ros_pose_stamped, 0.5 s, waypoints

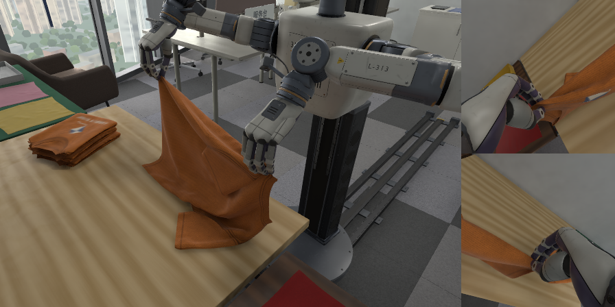R 475 -243 1086, 0 0 -100, 100 -5 0, 0, tips 17 43 123, 21 58 126, 4 56 125, -12 51 122, -28 53 109. L 496 173 1011, 0 0 -100, -100 5 0, 2, tips 16 -44 122, 21 -60 125, 4 -61 124, -12 -57 122, -28 -59 109. Base. Camera 897 537 1387, -55 -63 -55, -75 66 0
right_pose: {position: {x: 0.4749, y: -0.2426, z: 1.0860}, orientation: {x: 0.725, y: 0.689, z: 0.000, w: 0.000}}
right_gripper: {position: 0.0000}
right_thumb: {thumb_x: 0.0165, thumb_y: 0.0433, thumb_z: 0.1225}
right_index: {index_x: 0.0214, index_y: 0.0575, index_z: 0.1256}
right_middle: {middle_x: 0.0039, middle_y: 0.0563, middle_z: 0.1250}
right_ring: {ring_x: -0.0122, ring_y: 0.0514, ring_z: 0.1217}
right_little: {little_x: -0.0279, little_y: 0.0531, little_z: 0.1093}
left_pose: {position: {x: 0.4962, y: 0.1729, z: 1.0106}, orientation: {x: 0.690, y: -0.724, z: 0.001, w: 0.001}}
left_gripper: {position: 0.0016}
left_thumb: {thumb_x: 0.0164, thumb_y: -0.0436, thumb_z: 0.1215}
left_index: {index_x: 0.0213, index_y: -0.0599, index_z: 0.1246}
left_middle: {middle_x: 0.0039, middle_y: -0.0606, middle_z: 0.1243}
left_ring: {ring_x: -0.0123, ring_y: -0.0566, ring_z: 0.1216}
left_little: {little_x: -0.0281, little_y: -0.0592, little_z: 0.1095}
base: {forward: 0.0000, left: 0.0000, turn_left: 0.000}

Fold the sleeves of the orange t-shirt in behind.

right_pose: {position: {x: 0.4574, y: -0.2417, z: 1.0717}, orientation: {x: 0.724, y: 0.689, z: 0.000, w: -0.001}}
right_thumb: {thumb_x: 0.0164, thumb_y: 0.0535, thumb_z: 0.1181}
right_index: {index_x: 0.0205, index_y: 0.0468, index_z: 0.1217}
right_middle: {middle_x: 0.0046, middle_y: 0.0529, middle_z: 0.1237}
right_ring: {ring_x: -0.0122, ring_y: 0.0513, ring_z: 0.1217}
right_little: {little_x: -0.0278, little_y: 0.0531, little_z: 0.1093}
left_pose: {position: {x: 0.4782, y: 0.1743, z: 0.9957}, orientation: {x: 0.690, y: -0.724, z: 0.000, w: 0.002}}
left_gripper: {position: 0.0000}
left_thumb: {thumb_x: 0.0163, thumb_y: -0.0517, thumb_z: 0.1184}
left_index: {index_x: 0.0206, index_y: -0.0538, index_z: 0.1223}
left_middle: {middle_x: 0.0040, middle_y: -0.0583, middle_z: 0.1234}
left_little: {little_x: -0.0280, little_y: -0.0591, little_z: 0.1095}
base: {forward: -0.0002, left: 0.0000, turn_left: 0.000}
